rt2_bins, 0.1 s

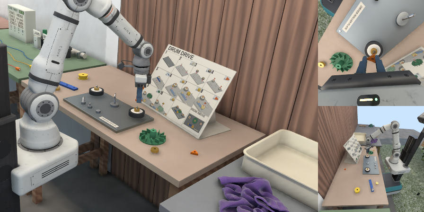R 476 -143 95, 0 -1 -100, 78 63 0, 24. Camera -731 -1004 706, 78 49 -39, 56 -82 11

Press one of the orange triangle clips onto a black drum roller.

0 128 129 128 128 128 90 254
